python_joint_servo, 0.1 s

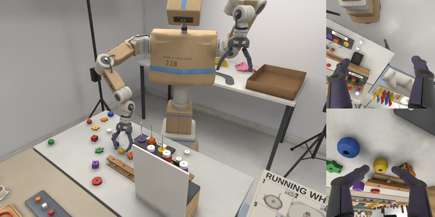R joints 82 33 -123 89 -41 -30 63, 480 -297 830, 43 -8 -90, 17 98 0, 46, tips 0 -32 146, 0 31 146. L joints 157 15 -136 87 -78 62 53, 376 250 1284, 3 0 -100, -1 100 0, 126, tips 0 75 146, 0 -74 147. Torso joints 576. Base. Camera 1410 29 1630, -87 -9 -49, -11 99 1
right.servo_j([1.429, 0.570, -2.144, 1.554, -0.708, -0.527, 1.092])
right.gripper.move(0.046)
right.move_thumb(0.000, -0.032, 0.146)
right.move_index(0.000, 0.031, 0.146)
left.servo_j([2.734, 0.258, -2.369, 1.517, -1.355, 1.075, 0.921])
left.gripper.move(0.126)
left.move_thumb(0.000, 0.075, 0.146)
left.move_index(0.000, -0.074, 0.147)
torso.move(0.576)
base.move(0.000, 0.000, 0.000)

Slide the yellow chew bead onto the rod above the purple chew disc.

right.servo_j([1.401, 0.556, -2.149, 1.522, -0.682, -0.533, 1.076])
right.gripper.move(0.043)
right.move_thumb(0.000, -0.032, 0.147)
right.move_index(0.000, 0.032, 0.146)
